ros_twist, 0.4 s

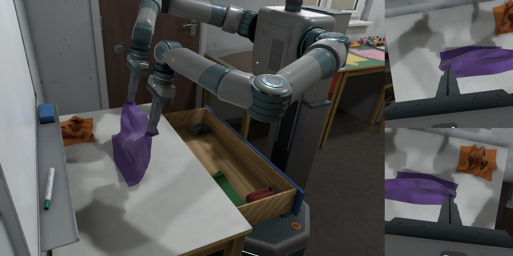R 678 -150 968, 22 0 -97, 0 -100 0, 2. L 678 109 967, 22 0 -97, -1 -100 0, 2. Base. Camera 957 942 1469, -40 -77 -49, -90 44 5

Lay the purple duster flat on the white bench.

right_twist: {linear: {x: -0.090, y: -0.002, z: -0.074}, angular: {x: 0.01, y: -0.09, z: 0.00}}
right_gripper: {position: 0.002}
left_twist: {linear: {x: -0.089, y: -0.002, z: -0.074}, angular: {x: 0.00, y: -0.08, z: 0.02}}
left_gripper: {position: 0.002}
cmd_vel: {linear: {x: 0.000, y: 0.000}, angular: {z: 0.000}}
